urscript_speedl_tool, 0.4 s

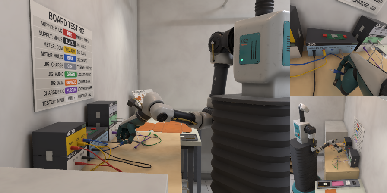R -95 285 1007, -23 95 -23, -70 1 71, 0, tips 18 35 106, 20 56 108, 7 45 63, -10 43 56, -22 41 51. Base. Camera 1198, 0 8 100, 100 1 0

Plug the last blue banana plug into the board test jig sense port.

speedl(in_tool([0.021, 0.046, 0.020, -0.31, 0.05, 0.94]), a=5)
rq_move(255)
set_thumb([-0.001, -0.003, 0.002])
set_index([-0.003, 0.002, 0.004])
set_middle([0.000, 0.003, -0.003])
set_ring([0.000, 0.000, 0.000])
set_little([0.000, 0.000, 0.000])
set_base([0.000, 0.000, 0.000])
